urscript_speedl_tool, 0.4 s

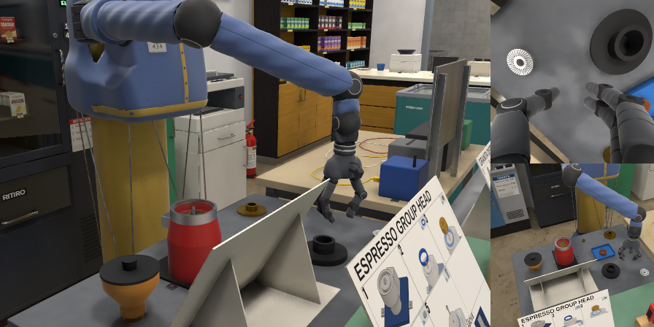R 271 513 1277, -1 100 1, -95 -1 -32, 44, tips 0 -34 176, 15 32 178, -15 32 178. Base. Camera 588, 0 28 96, 100 0 0

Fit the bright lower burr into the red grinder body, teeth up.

speedl(in_tool([0.071, -0.223, 0.013, 0.00, 0.00, 0.00]), a=5)
rq_move(181)
set_thumb([0.000, 0.000, 0.000])
set_index([0.000, 0.000, 0.000])
set_middle([0.000, 0.000, 0.000])
set_base([0.000, 0.000, 0.000])
